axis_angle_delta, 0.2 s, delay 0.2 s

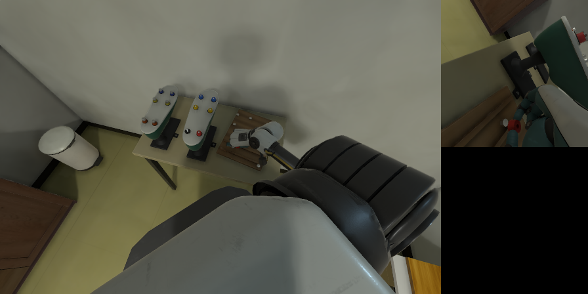R 343 -328 55, 25 -19 -95, 60 80 0, 7, tips 18 31 106, 18 62 108, 7 45 63, -10 42 56, -22 42 51. Base. Head -33 61. Camera 44 -41 785, 40 -26 -88, -54 -84 0

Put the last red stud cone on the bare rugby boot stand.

position: 3.0 5.0 8.5; rotation: 0.00 -0.02 1.00 8.2; gripper: 0.0; thumb: 0.0 0.5 -0.2; index: 0.1 -0.7 -0.3; middle: 0.0 0.0 0.0; ring: -0.1 0.1 -0.1; little: 0.0 0.0 0.0
base: 0.0 0.0 0.0
